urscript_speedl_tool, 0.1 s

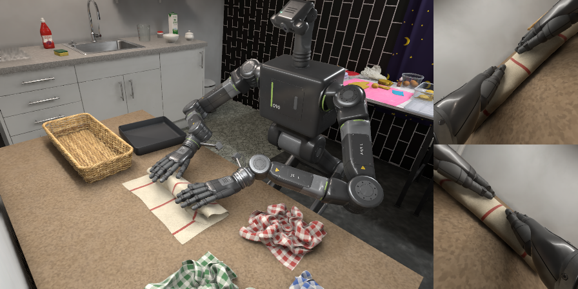R -128 615 783, -24 88 -41, -46 -47 -75, 30, tips 56 104 74, 27 145 96, 4 153 102, -17 145 98, -40 123 85. L -22 617 665, -43 88 -19, 80 48 37, 29, tips 56 -104 74, 27 -143 96, 4 -153 102, -18 -145 98, -40 -123 85. Base. Camera 603, 2 50 87, 100 -4 0

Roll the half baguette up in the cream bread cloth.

speedl(in_tool([-0.009, 0.028, 0.013, 0.00, 0.00, 0.00]), a=5) # right
rq_move(177) # right
set_thumb([-0.001, -0.010, 0.003]) # right
set_index([0.000, 0.000, 0.000]) # right
set_middle([0.000, 0.000, 0.000]) # right
set_ring([0.000, 0.000, 0.000]) # right
set_little([0.000, 0.000, 0.000]) # right
speedl(in_tool([-0.013, -0.029, 0.017, 0.00, 0.00, 0.00]), a=5) # left
rq_move(177) # left
set_thumb([0.000, 0.000, 0.000]) # left
set_index([0.000, 0.000, 0.000]) # left
set_middle([0.000, 0.000, 0.000]) # left
set_ring([0.000, 0.000, 0.000]) # left
set_little([0.000, 0.000, 0.000]) # left
set_base([0.000, 0.000, 0.00])
